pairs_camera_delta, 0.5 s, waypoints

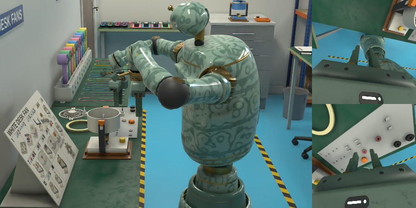R -179 -5 2160, -1 94 33, 30 -31 90, 35. L -60 26 1615, 0 94 34, 1 -34 94, 26. Base. Camera 807, 1 -94 -33

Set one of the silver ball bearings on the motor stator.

R: position x=+8 y=+21 z=+71 rotation rx=-0.1 ry=-1.8 rz=-0.7 | L: position x=-1 y=+0 z=-1 | base forward=+0 left=+0 turn_left=+0.0
